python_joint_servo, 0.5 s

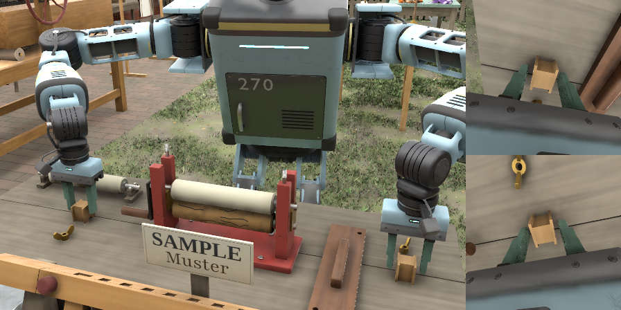R joints 109 72 -105 107 82 -70 43, 439 -415 35, 0 0 -100, -12 -99 0, 49. L joints 119 47 -117 91 -88 65 36, 532 306 34, -1 0 -100, -13 -99 0, 49. Torso joints 418. Base. Camera 1323 136 581, -90 -19 -39, -20 98 -1
right.servo_j([1.911, 1.261, -1.840, 1.861, 1.426, -1.228, 0.754])
right.gripper.move(0.049)
left.servo_j([2.069, 0.813, -2.047, 1.584, -1.532, 1.138, 0.624])
left.gripper.move(0.049)
torso.move(0.418)
base.move(0.000, 0.000, 0.000)

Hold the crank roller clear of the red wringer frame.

right.servo_j([2.031, 1.340, -1.721, 1.968, 1.519, -1.443, 0.755])
left.servo_j([2.210, 0.862, -1.972, 1.662, -1.459, 1.310, 0.495])
left.gripper.move(0.066)
